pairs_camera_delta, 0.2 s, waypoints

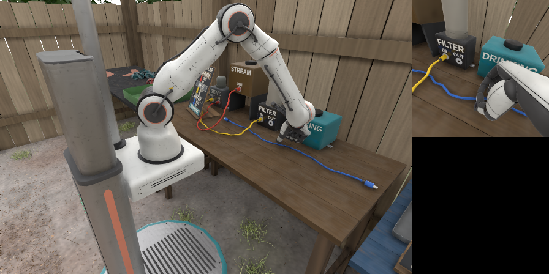R 375 17 1117, -27 65 71, 75 -33 58, 0, tips 24 56 155, 26 75 157, 9 61 105, -14 57 94, -30 56 84. Base. Camera 579, -1 -88 -48

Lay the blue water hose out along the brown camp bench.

position x=+0 y=+1 z=+0 rotation rx=-0.1 ry=+0.1 rz=+0.4 thumb thumb_x=+0 thumb_y=+0 thumb_z=-1 index index_x=+0 index_y=-1 index_z=-2 middle middle_x=+0 middle_y=+0 middle_z=-2 ring ring_x=+0 ring_y=+0 ring_z=-2 little little_x=+0 little_y=+0 little_z=-2 | base forward=+0 left=+0 turn_left=+0.0
